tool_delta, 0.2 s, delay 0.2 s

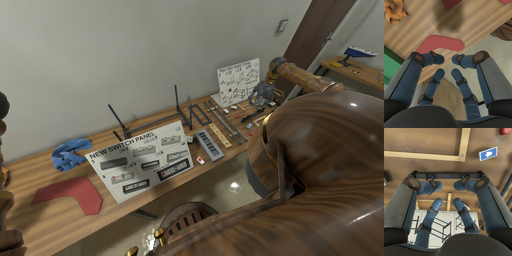R 470 617 708, 0 100 0, -97 0 23, 42, tips 0 -31 179, 31 0 179, 0 31 179, -31 0 179. L -814 386 -21, 0 100 0, 85 0 53, 30, tips 0 25 179, 25 0 179, 0 -25 179, -25 0 179. Base. Head -32 51. Camera 1535, 0 78 62, 100 0 0

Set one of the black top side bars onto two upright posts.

R507492564500500500499t500500500i500500500m500500500r500500500 L500500500500500500499t500499499i500500500m500500500r500500500 B500500500
